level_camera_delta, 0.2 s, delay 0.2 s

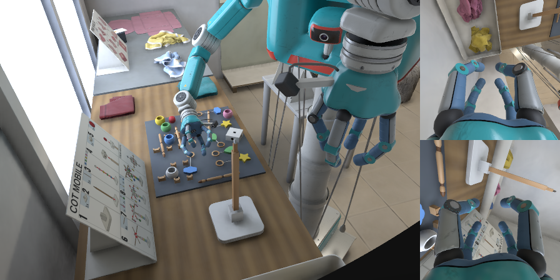R -73 636 761, 24 27 -93, -41 -84 -35, 52, tips 0 -33 123, 33 0 123, 0 33 123, -33 0 123. L 165 276 314, 0 100 0, -73 0 68, 30, tips 0 22 123, 22 0 123, 0 -22 123, -22 0 123. Base. Camera 771, -4 62 78, 100 6 0

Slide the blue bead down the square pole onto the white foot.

R445510580531478549501t500500500i500500500m500501500r499500500 L500500499500500500501i500500500m500500500r500500500 B500500500
